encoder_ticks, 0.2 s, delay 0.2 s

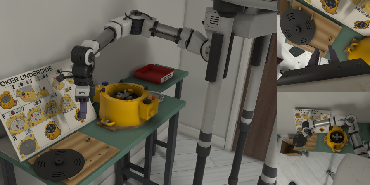R joints -28 104 -102 90 -77 78 61, 413 534 913, 0 2 -100, 81 -58 -1, 31. Torso joints 641. Base. Camera -462 1044 1447, 68 -61 -41, -65 -76 4
1729,3226,893,3076,1173,2935,2746,31,641,0,0,2048

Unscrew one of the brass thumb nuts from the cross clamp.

1950,3299,904,3296,1205,2887,3235,31,641,0,0,2048
